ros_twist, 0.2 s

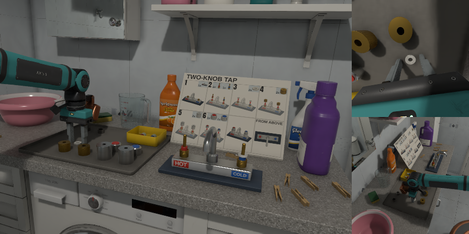R 661 84 17, 0 0 -100, -9 100 0, 46. Camera -70 -622 381, 89 38 -26, 40 -91 4

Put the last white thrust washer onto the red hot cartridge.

twist: {linear: {x: -0.001, y: 0.001, z: -0.002}, angular: {x: -0.01, y: 0.01, z: 0.00}}
gripper: {position: 0.021}
